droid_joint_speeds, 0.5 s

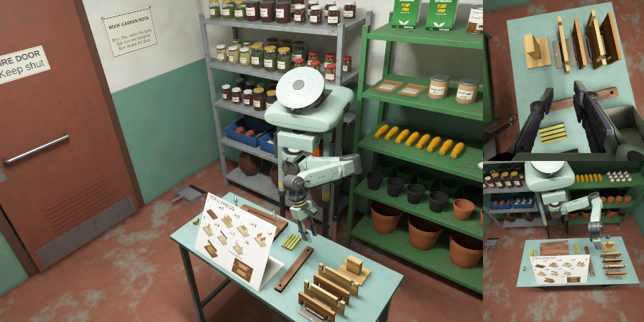R joints -79 111 75 104 87 102 -94, 674 255 1000, 12 34 -93, 93 -38 -2, 35. Torso joints 607. Base. Camera 1753 653 2105, -71 -46 -53, -49 86 -10

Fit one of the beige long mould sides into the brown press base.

[0.10, -0.14, 0.37, -0.43, 0.39, -0.24, 0.08, 0.70, 0.000, 0.000, 0.000, 0.000]
